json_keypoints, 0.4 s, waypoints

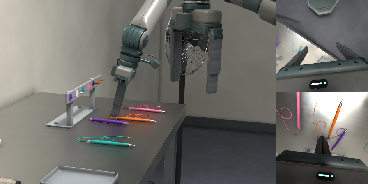R 546 -569 15, 19 -15 -97, 64 77 1, 2. L 594 -97 216, 0 0 -100, 0 100 0, 128. Camera 1235 735 434, -50 -84 -23, -86 51 2
{"right": {"points": [523.4, -551.6, 131.1, 538.6, -577.9, 14.5, 552.8, -561.0, 14.6]}, "left": {"points": [594.3, -97.3, 335.8, 594.1, -23.1, 215.9, 594.1, -171.1, 215.6]}}

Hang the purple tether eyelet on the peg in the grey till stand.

{"right": {"points": [557.8, -518.2, 177.1, 564.2, -564.9, 66.3, 570.4, -546.7, 60.8]}, "left": {"points": [594.4, -97.5, 335.8, 594.3, -23.4, 215.8, 594.3, -171.4, 215.7]}}
